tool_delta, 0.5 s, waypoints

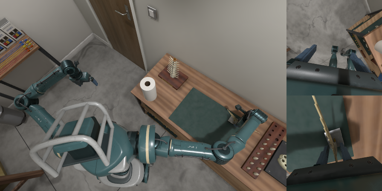R 486 987 166, 0 100 2, 72 -1 70, 36. L -489 780 414, 0 100 0, 100 0 -4, 110. Base. Camera 1032, -13 92 37, 99 14 0

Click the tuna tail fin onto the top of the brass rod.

R501500499500500500464 L500500500 B500500500
